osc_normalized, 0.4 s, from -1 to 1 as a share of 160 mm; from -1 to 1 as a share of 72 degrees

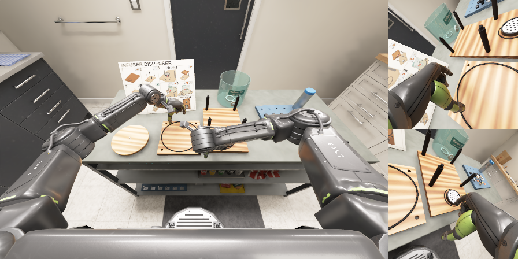R 396 -85 86, 0 0 -100, 72 -70 0, 58, tips 15 -3 124, 15 96 125, 6 44 74, -10 40 66, -22 39 59. L 587 92 89, 0 0 -100, -71 70 0, 58, tips 15 3 124, 15 -96 126, 6 -43 74, -10 -40 66, -21 -39 59. Base. Head 0 52. Camera 100 1 600, 62 0 -78, 0 -100 0

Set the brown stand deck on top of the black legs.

[0.001, 0.007, 0.000, -0.002, 0.000, 0.000, -0.21, 0.000, 0.000, 0.000, 0.000, 0.000, 0.000, 0.000, 0.000, 0.000, 0.000, 0.000, 0.000, 0.000, 0.000, 0.000, 0.001, 0.007, -0.001, -0.002, 0.000, 0.000, -0.22, 0.000, 0.000, 0.000, 0.000, 0.000, 0.000, 0.000, 0.000, 0.000, 0.000, 0.000, 0.000, 0.000, 0.000, 0.000, -0.057, 0.444, 0.001, 0.000, 0.000]
